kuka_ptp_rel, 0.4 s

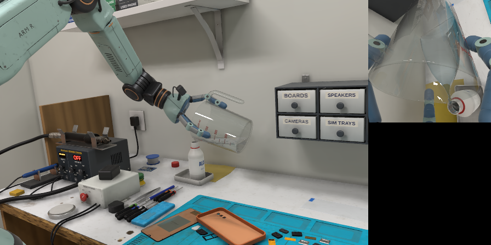R joints -14 42 88 -75 63 -64, 613 -64 963, 33 -79 -52, -44 36 -82, 116, tips 0 -66 148, 54 29 147, -61 34 148. Torso joints 270. Camera -174 -573 1147, 78 60 -18, 60 -80 -9

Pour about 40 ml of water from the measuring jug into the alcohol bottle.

PTP_REL {A1 0.00, A2 0.05, A3 -0.12, A4 0.08, A5 0.10, A6 -0.26}
GRIP(100.1)
SET_index({index_x 0.0, index_y -1.2, index_z 0.0})
